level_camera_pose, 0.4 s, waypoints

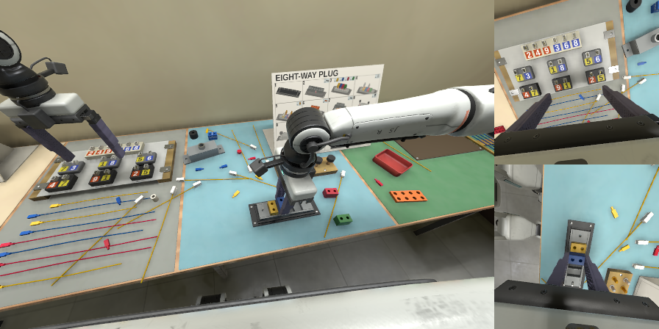R 101 433 221, 0 100 0, -18 0 98, 37. L -432 338 322, 0 100 0, 100 0 10, 128. Base. Head -6 50. Camera 485, 0 76 65, 100 0 0
R525608305500600500482500598037 L392584331500600500600500510128 B500500500 E500500

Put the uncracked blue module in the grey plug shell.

R525610305500600500482500598000
